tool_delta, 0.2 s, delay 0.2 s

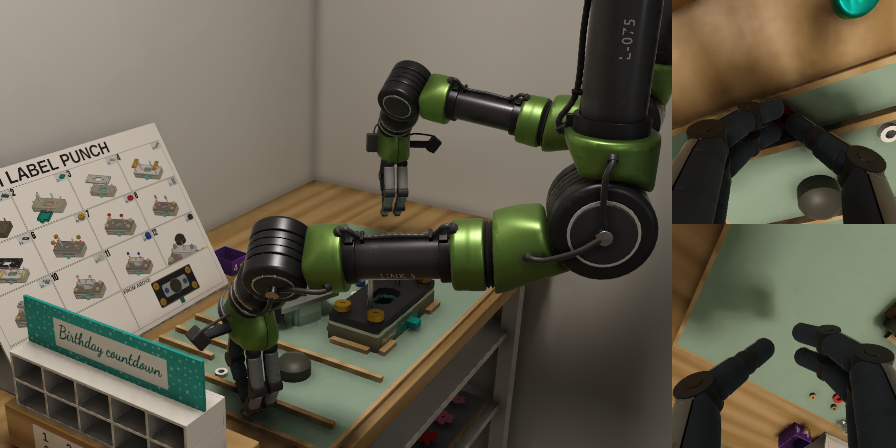R 106 519 1398, -1 100 0, 16 0 -99, 15, tips 0 -17 145, 12 15 146, -12 16 146. L -97 603 902, -1 100 0, -55 0 83, 2, tips 0 10 145, 12 -9 147, -12 -9 147. Base. Camera 630, 1 37 93, 100 -2 0

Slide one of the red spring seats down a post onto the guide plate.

R500500500500500500501t500500500i500500500m500500500 L498499497501500500498t500493497i500506497m500506497 B500500500
